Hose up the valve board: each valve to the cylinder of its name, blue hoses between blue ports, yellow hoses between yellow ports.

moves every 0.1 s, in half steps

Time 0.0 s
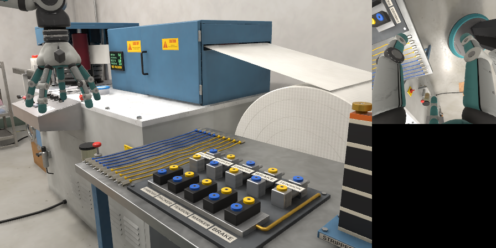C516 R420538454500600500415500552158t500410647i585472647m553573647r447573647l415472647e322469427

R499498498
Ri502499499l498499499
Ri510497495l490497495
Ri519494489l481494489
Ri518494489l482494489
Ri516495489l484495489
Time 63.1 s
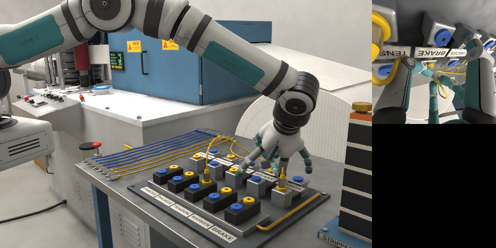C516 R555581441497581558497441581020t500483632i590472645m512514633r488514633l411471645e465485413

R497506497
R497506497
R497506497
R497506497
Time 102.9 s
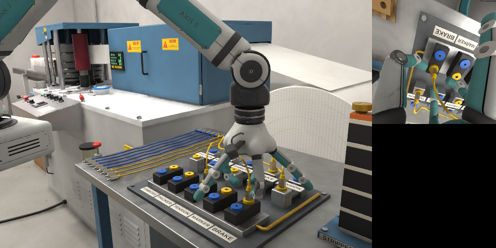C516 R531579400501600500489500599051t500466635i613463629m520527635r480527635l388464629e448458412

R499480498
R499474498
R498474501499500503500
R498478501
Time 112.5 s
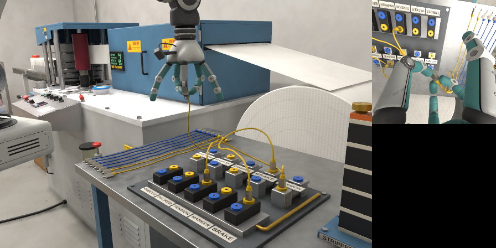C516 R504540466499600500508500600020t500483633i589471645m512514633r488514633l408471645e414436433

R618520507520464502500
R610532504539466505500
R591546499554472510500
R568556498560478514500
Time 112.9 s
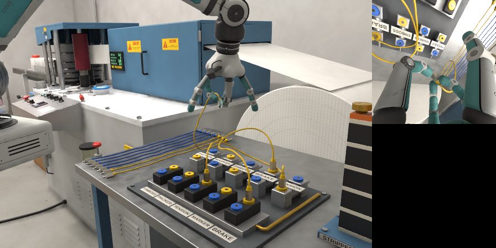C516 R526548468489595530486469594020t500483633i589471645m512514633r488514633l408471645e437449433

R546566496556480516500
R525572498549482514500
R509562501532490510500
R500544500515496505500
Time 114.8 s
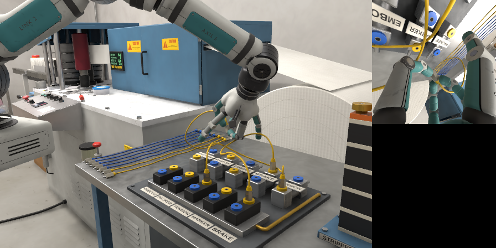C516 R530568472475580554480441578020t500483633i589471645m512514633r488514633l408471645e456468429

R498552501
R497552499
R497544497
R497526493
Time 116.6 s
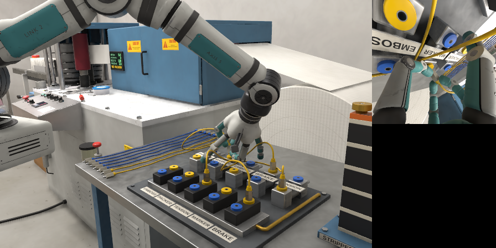C516 R531581468475580554480441578020t500483633i589471645m512514633r488514633l408471645e461476427

R498504494
hold
R498504494
R499504492
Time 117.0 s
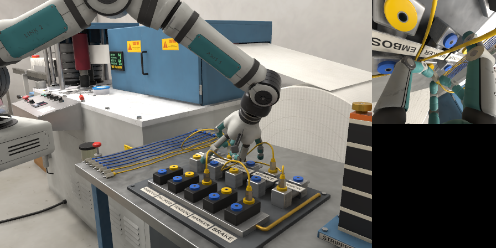C516 R531582468475580554480441578020t500484632i589471645m512515633r488515634l408471645e461476427

hold
R499502492m495494496r505493495
R500502489
R500500489497500499500r505493495
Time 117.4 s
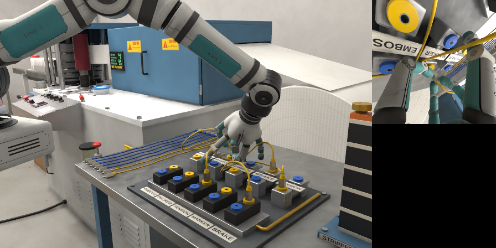C516 R532581467475580555480441578019t500487630i589471645m512516634r488516634l408471645e462476427

R499500492493500499500
R499502492490500498500
R500502494490500498500t500499501m496495496r505495496
Rt500498502i504498498m496495497r504495497l498499498
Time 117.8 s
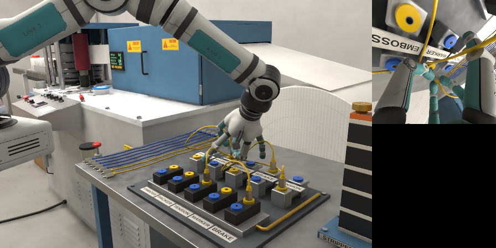C516 R532580466476583550479445581017t500488629i589471645m512515633r488515633l408471645e461475428

Ri506498497l496498497
R499498498500500500500t500499501r505495497
Rt500501499i502499499m495494496r505495496l498499499
Rt500502499i499500501r505495496l501501501
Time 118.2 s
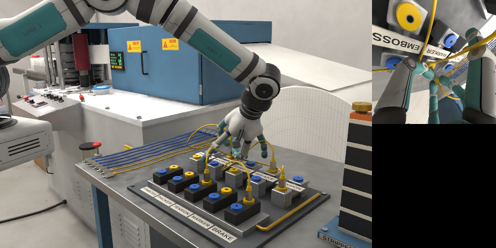C516 R532580467476583550479445581016t500487630i594469642m512514633r489513633l405469642e460475428

Ri497501502l503501502
Ri496501502r505496497l504502502
Ri496501502l504501502
Ri497501501m495496497
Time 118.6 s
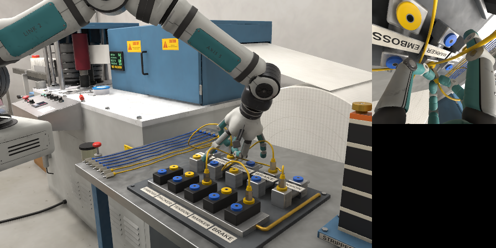C516 R532580467476583550479445581014t500489629i591470644m511513632r489512632l409471644e460475428

hold
Rm495496497
Rt500501500l501500500
hold
Rm495496497
Rr505496497
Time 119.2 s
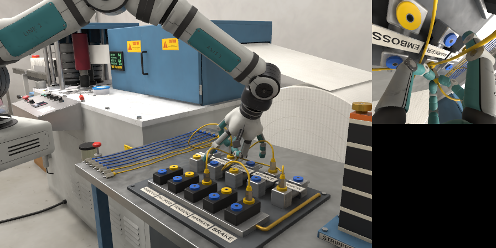C516 R532580467476583550479445581013t500490629i589471645m511512633r489512632l411471645e460475428

Rm495495497
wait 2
Rr506496497
hold
Rm494496497
Rt500501500
hold
R496506495t500503498i501500500m493493495r507494495l499500500
R494512492497500499500t500504497m492492493r508493494
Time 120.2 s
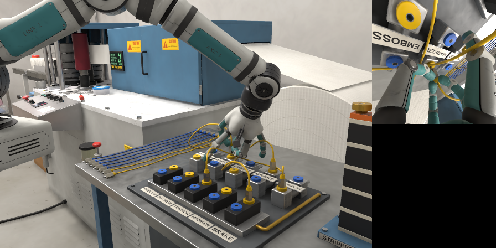C516 R533580467476583550479445581011t500491629i589471645m511512633r489511633l411471645e460475428

R494512492488500496500i500500501
R495510493479500496500i499500500l501500500
R493508499473502492500
R491508504469502487500t500499501m493494495r507494495
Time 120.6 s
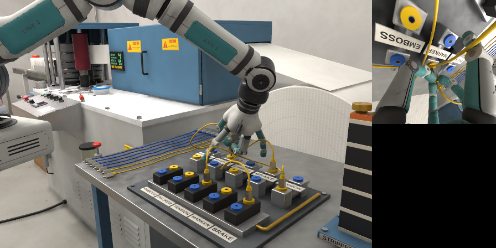C516 R533579466481590539478457588008t500494627i589471645m511511632r489510632l411471645e458471431

R491506504468502485500t500497503i504499498m494496498r506497498l497499499
R491504499470504484500t500496504i508498496m496498499r505498499l492498496
R494504496472502486500i510497495l490497495
R494504496474502485500t500498502i509497495r504499499l491497495
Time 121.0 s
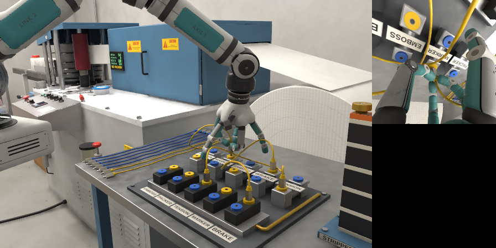C516 R532579466492598519476480595008t500491629i595469642m510510632r490510632l405469642e452464436

R495504498475502487500i507498496m496499499r504499499l493498496
R496502500476500490500m496499499r503499499
R497502499483500496500t500501499i501500499m496498499r503498499l499500499
R497502499491500499500t500502498i499500501m496498498r504498498l501500500
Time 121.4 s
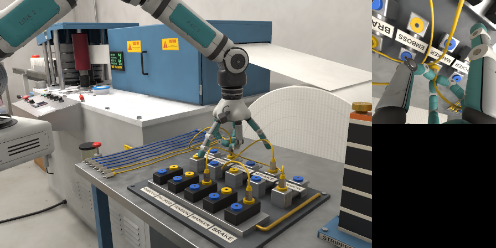C516 R532579466500600503476497597008t500489631i601467638m509509631r491509631l399467638e449462440

Rt500503498i498501501l502501501
R497502497i497501502m496498498r504497498l503501502
Rt500504497i497501502m495497497r505497497l503501502
Ri499500501l501500501
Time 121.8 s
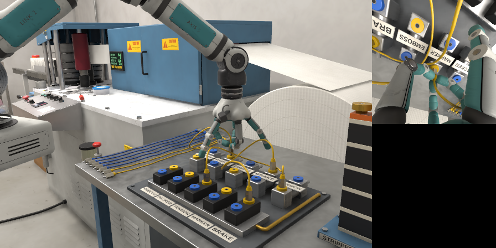C516 R532579466500600502475498597007t500489631i599468640m509509631r491509631l402468640e449462440

R495502498497500499500t500505496m495496496r505496496l499500500
R495504498i501499499l498499499
R496506500t500506496m494495496r506495496
R497510497498500501500t500507495i501500499m494495495
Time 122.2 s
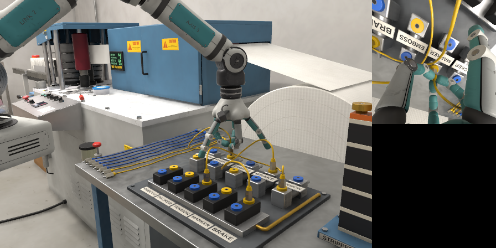C516 R532579466500600501475499597007t500489631i599468640m509509631r491509631l400468640e449462441

R497516497r506494495
R495520498m493494495r507494495l501500500
R495524498t500508494i499500501
R494528496m493494494r507493494l502501501
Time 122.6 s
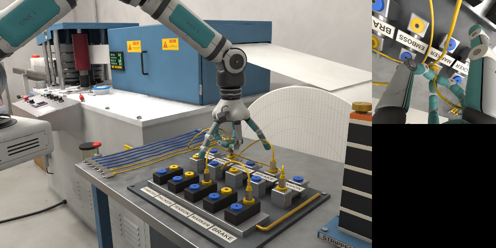C516 R532580466501600500475500597007t500489631i599468640m509509631r491509631l401468640e449462441

R495528498
R494526496t500509493i498501501m492493493r508492493l502501501
hold
Rt500510493i498501501m492492493l502501501
Ri498501501m492491493r509491493l502501501
Rt500511492i498501501
R494516496
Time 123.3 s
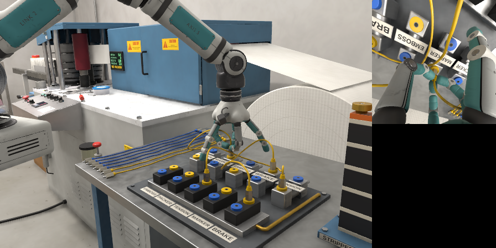C516 R532581466501600501475500597008t500489630i596469642m509509630r491509630l405469641e450463441

R495504498500500500500t500512492i498501501m491490492r510490492l502500502
R495500498
R497498497t500513489i497501502m490490490r510490490l503501502
R497498497t500509492i500499500m493493492r508493492l500500499
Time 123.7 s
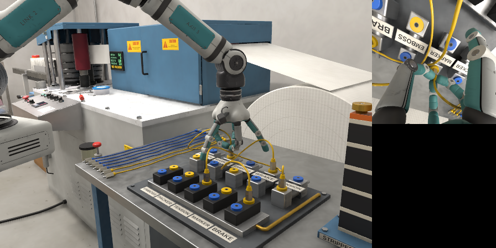C516 R532580466501600501475500597007t500490631i594470643m508509632r491509632l407470643e449462441

Rt500495498i509497495m501503498r500503498l491497494
Rt500481503i513496492m509515502r491515502l487496492
Rt500477504i515495489m512518503r489518503l486496491
R497496499t500480505i511496491m511517504r489517504l488496491
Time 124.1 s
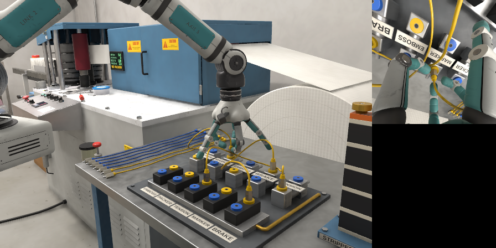C516 R532580466501600500475500597039t500472634i606466635m516522633r484522634l394466635e449462441

Rt500491502i508497493m506509502r494509502l491497493
hold
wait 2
R498496501
R498494501
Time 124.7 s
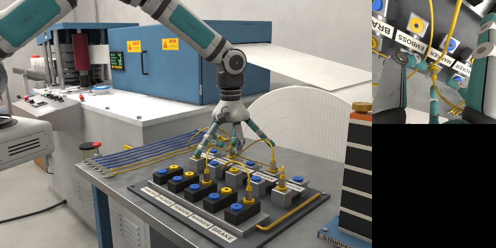C516 R532580466501600500475500597052t500466635i612463630m520527634r480528635l388464630e449462441

R497492499
R497490499
R497490499
R498486501
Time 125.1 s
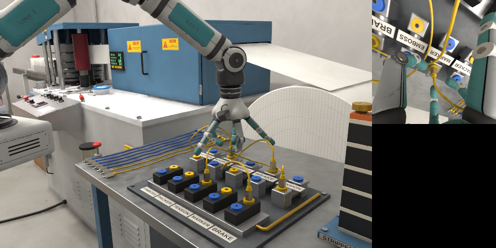C516 R532579466501600500475500597052t500466635i612463630m520527634r480528635l388464630e448461441

R497478499498500501500
R497476499
R498478501501500502500
R498478501
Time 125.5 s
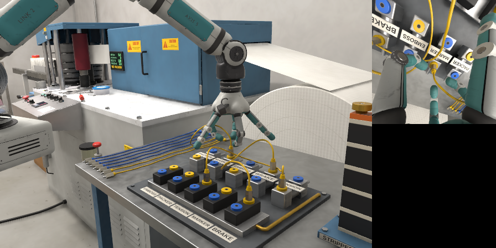C516 R531574466500600500475500597052t500466635i612463630m520527634r480528635l388464630e447460441

R497474499
R497468499
R497464499
R499456498
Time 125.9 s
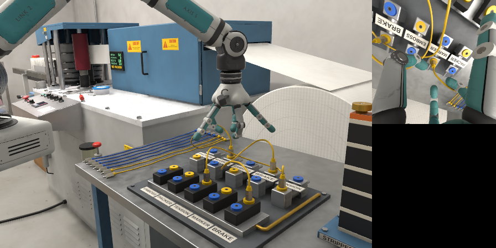C516 R531568466500600500475500597052t500466635i612463630m520527634r480528635l388464630e445457440

R499446498m500499500r500499500
R497438499t500505498m498497498r502497498
R497434499m497496498r503496498
R498436501
